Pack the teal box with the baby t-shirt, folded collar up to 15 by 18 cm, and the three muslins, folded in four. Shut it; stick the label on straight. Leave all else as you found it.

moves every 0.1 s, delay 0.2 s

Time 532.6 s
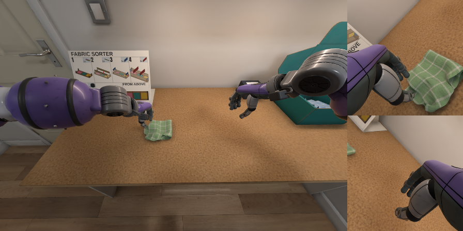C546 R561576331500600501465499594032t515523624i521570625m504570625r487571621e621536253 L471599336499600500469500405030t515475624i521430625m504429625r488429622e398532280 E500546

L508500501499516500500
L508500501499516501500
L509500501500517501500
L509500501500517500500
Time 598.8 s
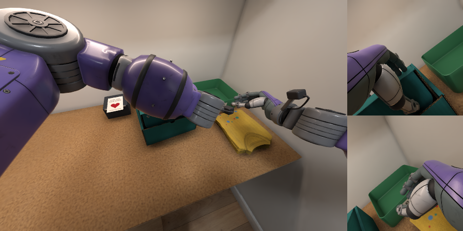C546 R561571339431550553561500579021t515529624i521565625m504565625r487566622e626536237 L514578345492590543515543411067t516495624i521413625m504414625r487420622e451517302 E500546

L501498497489498498500t499500500i499500500r500499500
L502499497489498498500t500505500i500494500m500495500r500493500
L502499497488498498500t499507500i500491500m500491500r500485500e499496499
L502500497489498498500t500503500i501494500m500495500r500489500
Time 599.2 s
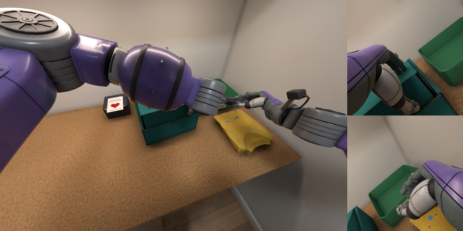C546 R561571339431550553561500579021t515529624i521565625m504565625r487566622e626536237 L515577343494595530518530406071t516497624i520410625m504410625r487417622e450517301 E500546

L502502498491498498500t500503500i501494500m500494500r500492499
L502504498492497498500t500502500
L502506498494497498500m500498500r500498500
L502507499495498499500i500501501
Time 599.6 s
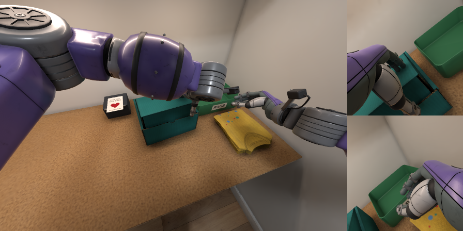C546 R561571339431550553561500579021t515529624i521565625m504565625r487566622e626535237 L516577342496599515522516404087t515503624i521400625m504401625r487404622e449516301 E500546

L501508499i500503501m500501500
L501508499498500500500i500504500m500502500
L501509499m500503500
L501509499i500503500
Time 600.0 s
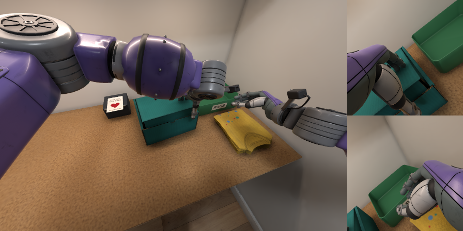C546 R561571339431550553561500579021t515529624i521565625m504565625r487566622e626535237 L516580341497599510524510404089t515504624i521400626m504399625r487402622e450518302 E500546

L500509498m500504500
L500508498m501504501
L500507499
L500506500m500504501
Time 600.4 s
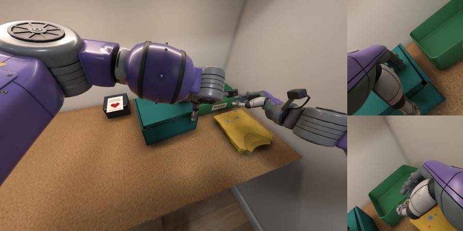C546 R561571339431550553561500579021t515529624i521565625m504565625r487566622e626535237 L516583340497600509524510403087t515504624i521403625m504400625r487402622e451520302 E500546

Li500499500
Lm500504500
Lm500504500
Lm500504500
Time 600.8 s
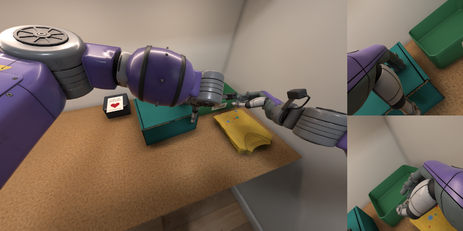C546 R561571339431550553561500579021t515529624i521565625m504565625r487566622e626535237 L516585340497600509524509403086t515504624i521403625m504402625r487402622e451521302 E500546

hold
L500502500
Lm500503501
L500503500
hold
L500502500
hold
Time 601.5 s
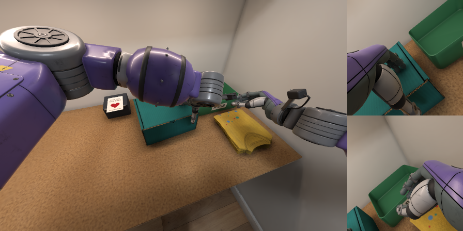C546 R561571339431550553561500579021t515529624i521565625m504565625r487566622e626535237 L516585340497600509524510403086t515504624i521403625m504404625r487402622e451521302 E500546

Lm500501500
hold
L500497499t500499500i500501500r500503500
L500488499t500494501i500504501
L498481499t500488501i500507501m500503500r500505500e495485498
L495479497503500500500t500481501i499510501m500505500
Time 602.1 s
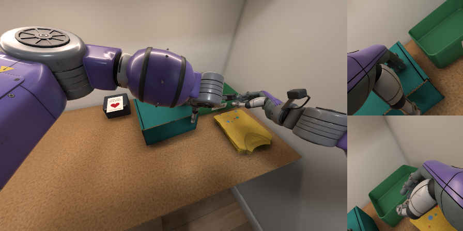C546 R561571339431550553561500579021t515529624i521565625m504565625r487566622e626535237 L516585340497600509524509403085t515504624i521403625m504404626r487403622e451522302 E500546

L492481495505500501500t500500499i500501499m500503500
R500501500 L489483494506500501500t500503499i500498499
L489487494505500501500t500508499i500497499
L493493497
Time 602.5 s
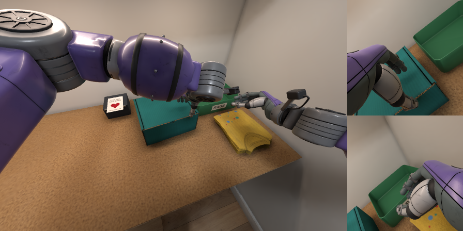C546 R561571339431550553561500579021t515529624i521565625m504565625r487566622e626536237 L515577339497599513524513404065t515490625i521411626m504408626r487408622e448516301 E500546

hold
hold
L501500500
L496498498502499501500t500499500i500501500r500503500
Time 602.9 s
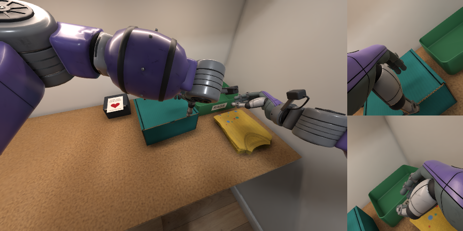C546 R561571339431550553561500579021t515529624i521565625m504565625r487566622e626536237 L511574338496598517524518404074t515497625i521408625m504408626r487408622e446514301 E500546

L486494495505499502500t500494500i500504500m500502499
L474490493509499502500t500499500i500502500m500501500r500501500
L464488491512500503500t500497500i500504500m500505500r500504500e473488493
L458489490514499504500t500496500i500506500m500505500r500505500e472486491
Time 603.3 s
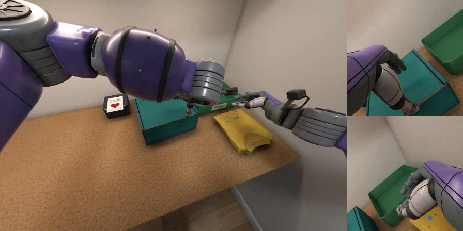C546 R561571339431550553561500579021t515529624i521565625m504565625r487566622e626536237 L509573337495598520524521405071t515496625i521410625m504409625r487410622e444513300 E500546

L458491491514499504500t500496500m500505500
L458495493514499504500t500496500i500505500m500505500r500505500
L455500494514499504500t500496500i500504500m500505500r500505500e472499490
L454503495514498505500t500496500i500505500m500505500r500505500e473502491
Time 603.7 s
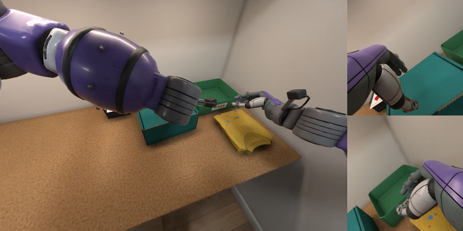C546 R561571339431550553561500579021t515529624i521565625m504565625r487566622e626535237 L493568334490592539524540411061t515491625i521416625m504414625r487415622e433508297 E500546

L453506496514498505500t500496500m500505500r500504500e473504490
L454508497513498504500t500496500i500505500m500505500r500505500e474506490
L455510499513498504500t500496500m500505500r500504500e474511490
L457511501513499504500t500496500i500505500m500505500r500505500e469521487
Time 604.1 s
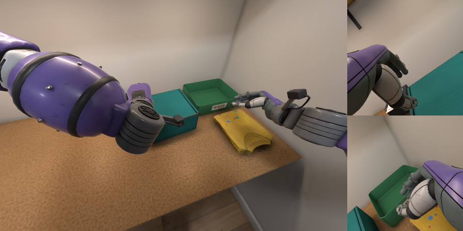C546 R561571339431550553561500579021t515529624i521565625m504565625r487566622e626535237 L473568332484581557522559422051t515487625i521421625m504420625r487420622e420509293 E500546

L459515503512499504500t500496500m500504500r500504500e467529485
Re500500500 L462515505511499503500t500496500i500505500m500505500r500505500e467532482
L464520507511498503500t500495500m500504500r500504500e469534481
L466526509510499503500t500495500e474537480
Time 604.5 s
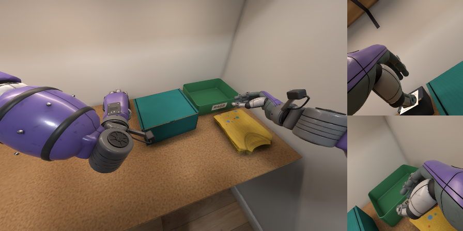C546 R561571339431550553561500579021t515529624i521565625m504565625r487566622e626535237 L455572333479568570520573435040t515482625i521427625m504427625r487426622e407517287 E500546

L467531511510499503500t500498500e477539479
L471531510509499503500t500492498i500505499m500503499e484536482
L478526508507499502500t500498500i500501500m500501500e490529486
L488517506504500501500m500499500e495519491
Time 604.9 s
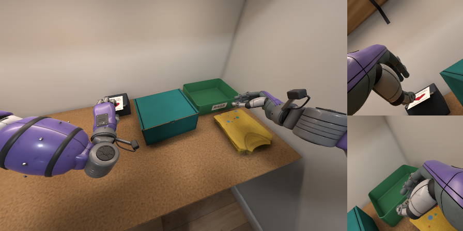C546 R561571339431550553561500579021t515529624i521565625m504565625r487566622e626535237 L440582337474556579517583447032t515477625i521430625m504430625r487430622e396532279 E500546

L495507503502500501500t500503501
Lm500499500
hold
hold
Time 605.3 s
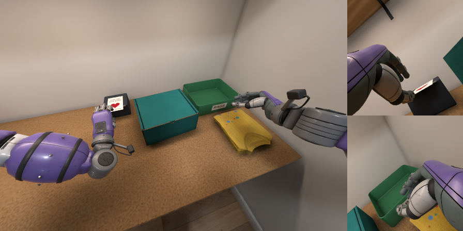C546 R561571339431550553561500579021t515529624i521565625m504565625r487566622e626535237 L433590339472550582516587453029t515475624i521431625m504431625r487430622e393541274 E500546

L500504504t500496500i500503500m500504500r500504500
L498509509501500500500t500494499i500502500m500501500e502509500
L497512514502500500500t500497500m500501500r500502500e502514499
L496512516502500501500t500497499i500501500m500501500r500501500e502515498
L495510519502500501500t501491498i500505499m500503500e502513498
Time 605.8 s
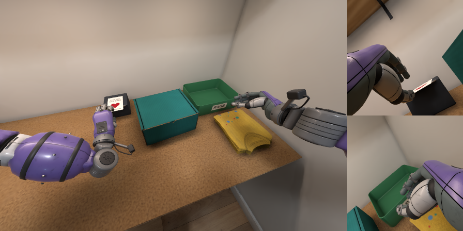C546 R561571339431550553561500579021t515529624i521565625m504565625r487566622e626535237 L433592341472549582515587453025t515473624i521433625m504433625r487433622e394543275 E500546

L494508520t500499500i500501500m499500500e501511497
L493506521t500494498i500504499m500501499e500509497
L493504521t499505501i500498500m500501500
L494501517
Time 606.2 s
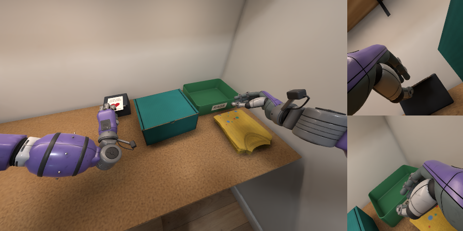C546 R561571339431550553561500579021t515529624i521565625m504565625r487566622e626535237 L431596349472547584515588456016t516466623i521436625m504434625r488434622e395549274 E500546

L496500511i500498501
L498500505
hold
L500500500
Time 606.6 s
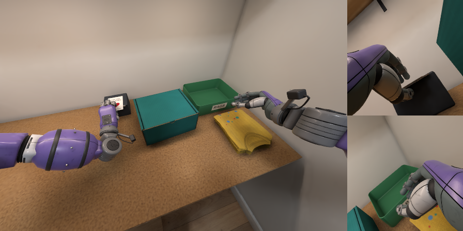C546 R561571339431550553561500579021t515529624i521565625m504565625r487566622e626535237 L428597356472547584515588456021t515471624i521435625m504435625r488434622e396550274 E500546

hold
Lt500498500i500503500m500502500r500503500
L500501500t500497500i500502500m500501500
Lt501493499i500504499m500502500r500506500
Lt500497500i500505500m500504500
Lt500497500m500505500r500505500
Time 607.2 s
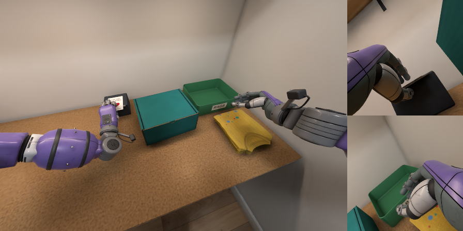C546 R561571339431550553561500579021t515529624i521565625m504565625r487566622e626535237 L428597356472547584515588456017t515469624i521437625m504436625r488437622e396550274 E500546

Li500504500m500505500r500506500
Lt500497500i500505500m500505500r500506500
Li500505500m500505500r500506500
Lt500497500i500505500m500505500r500504500
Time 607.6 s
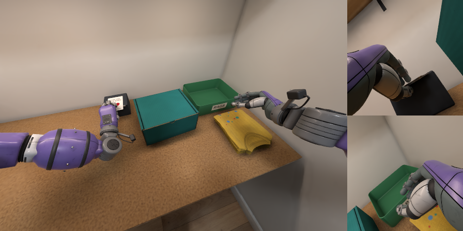C546 R561571339431550553561500579021t515529624i521565625m504565625r487566622e626535237 L428597356472547584515588456008t515465624i521442625m504442625r487444622e396550274 E500546

Lt500497501i500501500m500505500
L500501500t500497501m500500499r500501499
Lt500498499i500504499m500501499r500502499
Lt501493497i500507498m500503498
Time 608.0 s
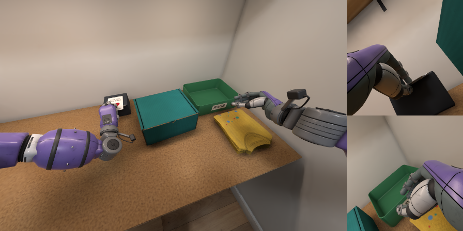C546 R561571339431550553561500579021t515529624i521565625m504565625r487566622e626535237 L428597356472547584515588456003t515463625i521445626m504445626r487447622e396550274 E500546

Lt501490496i500509497m500505499
Lm500504498r501502499
Li499508497
Lm501504498
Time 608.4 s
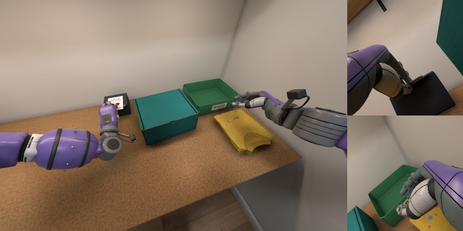C546 R561571339431550553561500579021t515529624i521565625m504565625r487566622e626535237 L428597357472546584515589456000t516461624i521446626m504446626r487448622e396550275 E500546

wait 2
L500499500
L500496499
L500494499
L501493498
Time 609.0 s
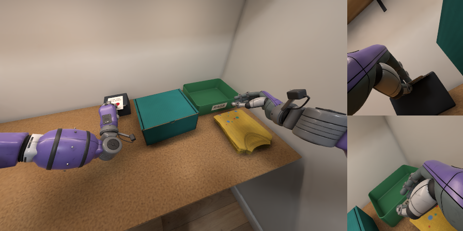C546 R561571339431550553561500579021t515529624i521565625m504565625r487566622e626535237 L428596357472546584515589456000t516460624i521447626m504446625r488448622e396550274 E500546

L501492497
L501491497
L501492498
L501493498
